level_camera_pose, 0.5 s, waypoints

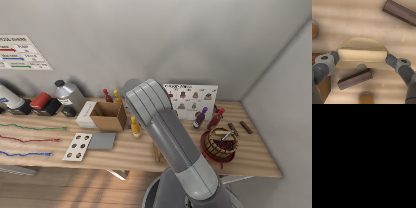R -149 727 565, 2 97 26, 100 -1 -6, 83, tips 0 -57 176, 30 109 168, 0 50 178, -30 109 168. Base. Camera 841, 0 76 65, 100 0 0
R463682391502597526600499494083t500500500i500500500m500500500r500500500 B500500500

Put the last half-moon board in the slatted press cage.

R463656391493597525595499530069t500524497i500485508m500465492r500488507
